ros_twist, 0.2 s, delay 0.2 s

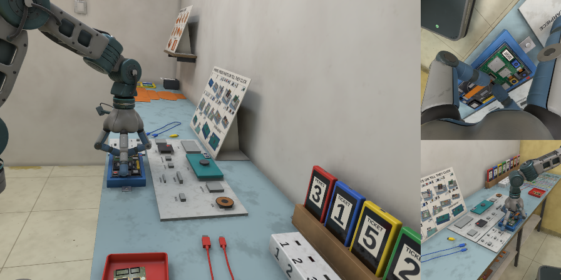R 485 -53 29, -1 -4 -100, 93 -36 0, 10, tips 0 -15 127, 123 0 139, 0 15 128, -123 0 139. Camera 178 -834 389, 60 74 -31, 80 -60 11

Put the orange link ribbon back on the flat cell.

twist: {linear: {x: -0.026, y: -0.073, z: -0.003}, angular: {x: 0.15, y: -0.05, z: 0.00}}
gripper: {position: 0.000}
thumb: {thumb_x: 0.000, thumb_y: 0.011, thumb_z: 0.000}
index: {index_x: 0.000, index_y: 0.000, index_z: 0.000}
middle: {middle_x: 0.000, middle_y: -0.009, middle_z: 0.000}
ring: {ring_x: 0.000, ring_y: 0.000, ring_z: 0.000}
